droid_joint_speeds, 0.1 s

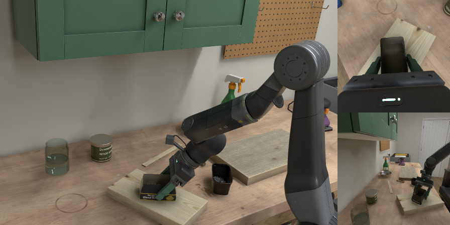R joints 69 24 103 48 31 -76, 264 -421 58, 52 -30 -80, -50 -87 0, 71. Torso joints 419. Camera 857 450 782, -52 -75 -41, -84 54 9

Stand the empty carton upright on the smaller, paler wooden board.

[0.00, 0.00, 0.00, 0.00, 0.00, 0.00, 0.14, 0.000]
